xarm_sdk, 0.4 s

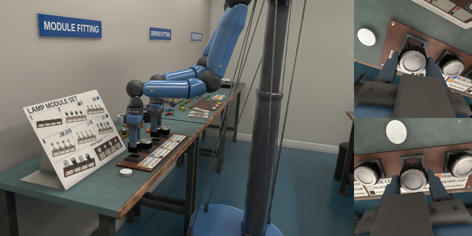R 421 151 888, 0 0 -100, -11 -99 0, 59. L 463 379 889, 0 0 -100, 3 -100 0, 58. Base. Camera 134 1548 1314, 13 -96 -25, -99 -14 4
right.set_servo_cartesian([420.5, 151.2, 887.7, -179.9, 0.0, -6.2])
right.set_gripper_position(530)
left.set_servo_cartesian([462.6, 378.9, 888.6, -179.9, 0.0, 2.0])
left.set_gripper_position(524)
base.move(0.0, 0.0, 0.0)

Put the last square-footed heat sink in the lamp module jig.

right.set_servo_cartesian([421.9, 150.2, 864.7, -179.9, 0.0, -6.2])
right.set_gripper_position(423)
left.set_servo_cartesian([464.2, 380.1, 866.2, -179.9, -0.1, 2.0])
left.set_gripper_position(420)
base.move(0.0, -0.1, 0.0)
